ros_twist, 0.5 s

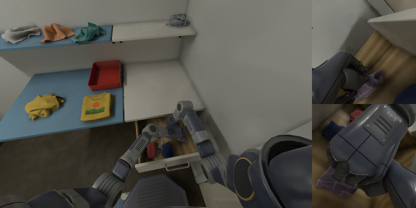R 453 -215 669, 8 -40 -91, 0 92 -40, 0, tips 17 37 124, 21 50 126, 8 50 125, -13 47 122, -28 49 109. L 382 -216 675, 16 -38 -91, 16 92 -36, 0, tips 15 -42 124, 22 -54 126, 4 -48 126, -13 -47 122, -28 -49 109. Base. Head -10 52. Camera 106 -23 1412, 61 -10 -79, -17 -98 -1

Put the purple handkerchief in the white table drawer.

right_twist: {linear: {x: 0.000, y: 0.041, z: -0.037}, angular: {x: 0.00, y: 0.00, z: 0.00}}
right_gripper: {position: 0.000}
right_thumb: {thumb_x: 0.000, thumb_y: 0.000, thumb_z: 0.000}
right_index: {index_x: 0.000, index_y: 0.000, index_z: 0.000}
right_middle: {middle_x: 0.000, middle_y: 0.000, middle_z: 0.000}
right_ring: {ring_x: 0.000, ring_y: 0.000, ring_z: 0.000}
right_little: {little_x: 0.000, little_y: 0.000, little_z: 0.000}
left_twist: {linear: {x: -0.001, y: 0.042, z: -0.039}, angular: {x: 0.00, y: 0.00, z: -0.02}}
left_gripper: {position: 0.000}
left_thumb: {thumb_x: 0.000, thumb_y: 0.000, thumb_z: 0.000}
left_index: {index_x: 0.000, index_y: 0.000, index_z: 0.000}
left_middle: {middle_x: 0.000, middle_y: 0.000, middle_z: 0.000}
left_ring: {ring_x: 0.000, ring_y: 0.000, ring_z: 0.000}
left_little: {little_x: 0.000, little_y: 0.000, little_z: 0.000}
cmd_vel: {linear: {x: 0.000, y: 0.000}, angular: {z: 0.000}}
head: {pan: 0.00, tilt: 0.00}
